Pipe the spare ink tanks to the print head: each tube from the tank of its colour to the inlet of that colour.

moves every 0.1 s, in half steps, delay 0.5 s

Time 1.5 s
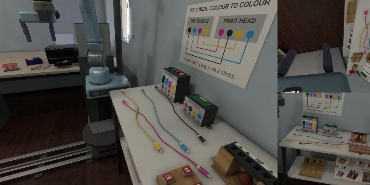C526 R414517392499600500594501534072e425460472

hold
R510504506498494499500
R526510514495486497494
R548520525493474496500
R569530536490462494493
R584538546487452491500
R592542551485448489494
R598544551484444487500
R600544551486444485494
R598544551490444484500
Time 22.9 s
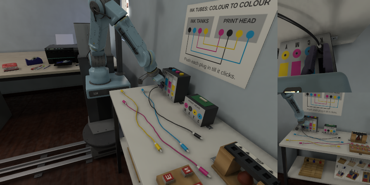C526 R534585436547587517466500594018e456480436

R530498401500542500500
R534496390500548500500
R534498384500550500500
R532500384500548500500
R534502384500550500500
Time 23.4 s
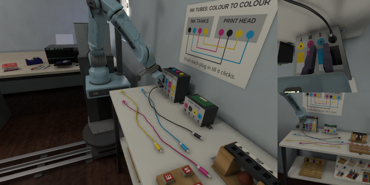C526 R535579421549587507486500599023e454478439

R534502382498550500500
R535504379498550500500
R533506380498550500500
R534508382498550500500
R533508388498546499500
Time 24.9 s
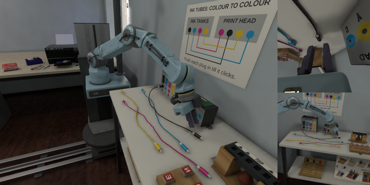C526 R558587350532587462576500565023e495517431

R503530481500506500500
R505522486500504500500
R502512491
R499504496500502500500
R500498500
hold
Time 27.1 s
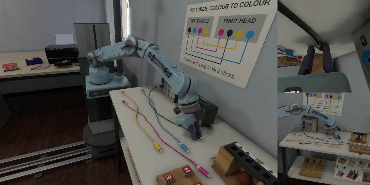C526 R560595344531586460579500562023e497528427

hold
hold
R500484500
R500466500500498500500
R499448504500496500500
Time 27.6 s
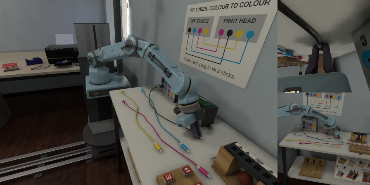C526 R560595344531586460579500562011e497528427

R498440507500492500500
R495450514500482500500
R493468520502472500500
R489484530502460500500e466458494
R487492538500450500500
R486496543500444500500
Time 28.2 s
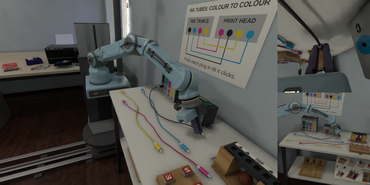C526 R560587345532586461577500563011e495522428

R484494543500442500500
R483496546500440498500
R483496548500440498500
R481498548502442500500
R483500548502444500500
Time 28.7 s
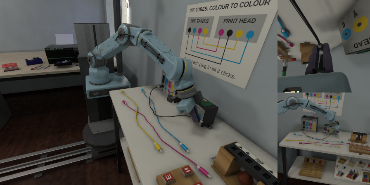C526 R557581353544586475550500586011e485511426

R484500543500448500500
R487502536500456500500
R497512528502468500500
R505524519502480500500
R512530514
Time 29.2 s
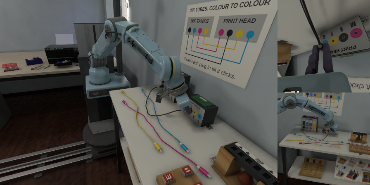C526 R552580365551586502497500600011e473507420

R512528507500498500500
R507518504
R502506501
hold
hold
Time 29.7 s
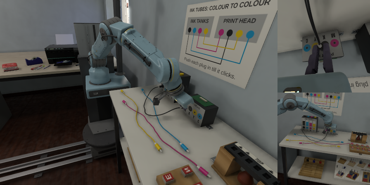C526 R551583374548586518466500594011e471510417

R506500500
R511500501
R516502504
R517500504
R520500505
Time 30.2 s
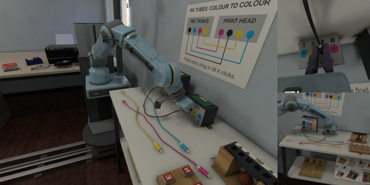C526 R552586374548586518466500594011e472511416

R522500507
R525500508
R522500507
R513500503
R506500500500500498500
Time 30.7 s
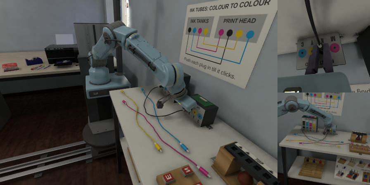C526 R555586375547586518466499594011e475513417

hold
hold
R502500500
R498500499
hold
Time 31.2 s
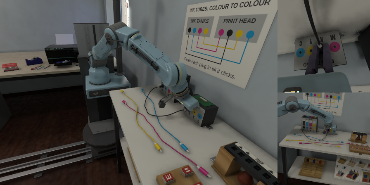C526 R557586376547587518466499594011e476513418

R498500499
hold
hold
R498500499500500500510
R498500499500500500507
hold
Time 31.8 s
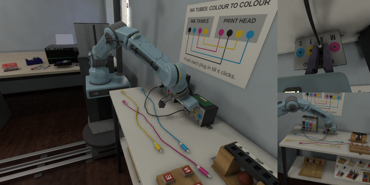C526 R557586376548586518466500594011e476513417

hold
hold
hold
R490484494
R480470495
R470466506498494500500
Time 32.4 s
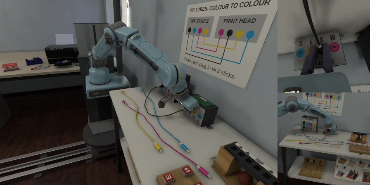C526 R557586376548586518466500594018e475513417

R466472521500484500500
R460482537500472500500
R454492553500460500504
R446496570500450500500
R439496578500444500500e468464510
R436496580500440502500
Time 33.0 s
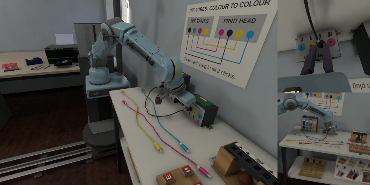C526 R551580377547586520461500592018e470507418

R435498583500438502500
R436500580500440500500
R436502580500440500500
R438504580500440500500
R438506580500440502500
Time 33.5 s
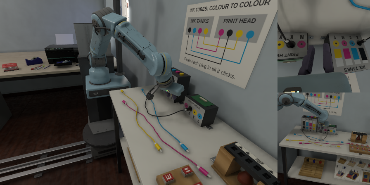C526 R535578396532586539423500564022e461498420

R439506578500444502500
R445508574500448500500
R456518563500458500500
R469528549500472502500
R482532536500486502500
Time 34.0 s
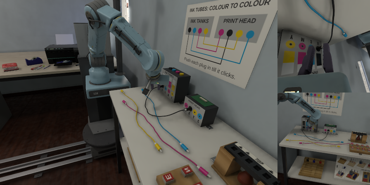C526 R518579417507587549401500513022e454490424

R492528525
R497518511
hold
R500500500
hold
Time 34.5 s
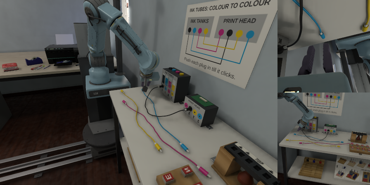C526 R507585433490587549402500480022e454487427

R500502502500498500500
R500510508502496500500
R498520515502494500500
R497530519500494500500
R495534522500494500500e518510497
R496530517
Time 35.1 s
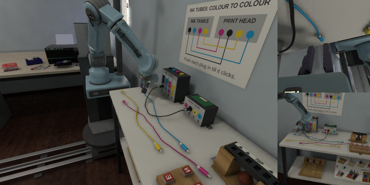C526 R507587434489587549402500479022e455488426

R499518511
R499508504
hold
hold
R500500500500500500478
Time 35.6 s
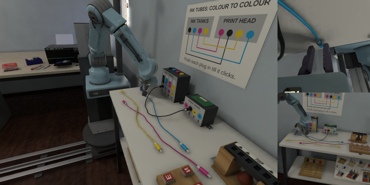C526 R506595439487586549403500474022e458491425

hold
hold
hold
hold
hold
hold
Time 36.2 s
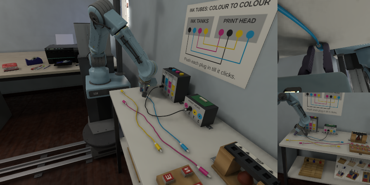C526 R506596440487586549403500475020e458491425

hold
R500484500
R500464500
R500442500500504498500
R504434499500512500500
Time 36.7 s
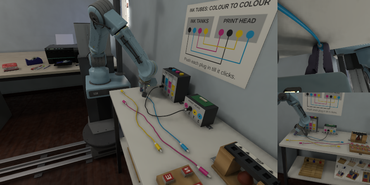C526 R506596440487586549403500475011e458491425

R508448498500524500500
R513470495500534500500
R519488493500546502500
R523494492500558500500
R524498490500562500500
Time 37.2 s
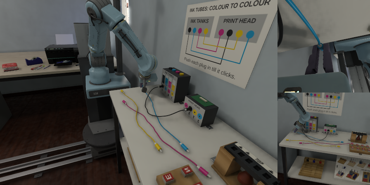C526 R506585440490587549402500479011e454485430

R524496490500564500500
R527498491500564500500
R527498491500562498500e498482525
R530498488500562500500
R532498488500562500500
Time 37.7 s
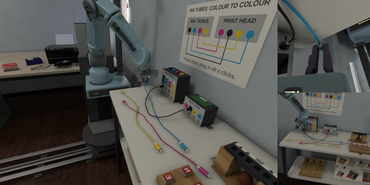C526 R511580438512587549403500524011e449480434

R530500488500560500500
R531500484498556500500
R534498473498544500500
R536500462500530500500
R536512462500516500500
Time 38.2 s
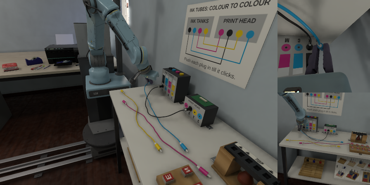C526 R520580435540586531438500579011e449476440

R532524473
R524528488
R516528500
R509518504
hold
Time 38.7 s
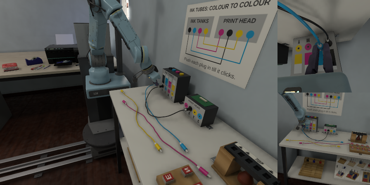C526 R529581427547586518465500594011e454476441

hold
R507500502
R516500504
R520500505
R518500508
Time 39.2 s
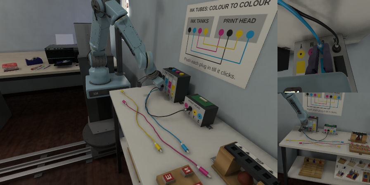C526 R533586426547586518465500594011e459481437

R518500508
R523500509500500498500
R523500509
R520500507
R507500502
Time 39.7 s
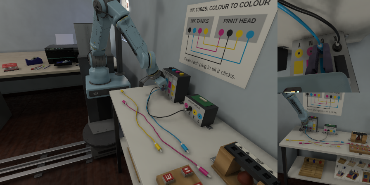C526 R536586427547586518465500594011e461481438

R500500500
R498500499
hold
hold
R500500500500500500510
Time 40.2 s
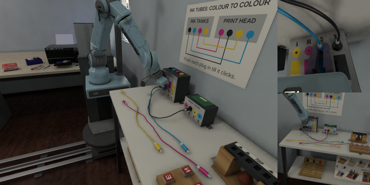C526 R538586428547587517465500594011e463481439

R500500500500500500507
hold
hold
hold
hold
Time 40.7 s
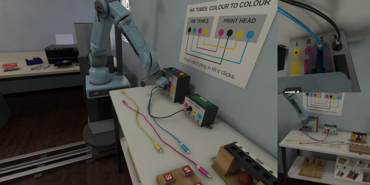C526 R538586428548586518465500594014e462482438

R491484496
R481468490500502500500
R480464480500508500500
R487474466500516500500
R497486439500530500500
R505492414500544502504
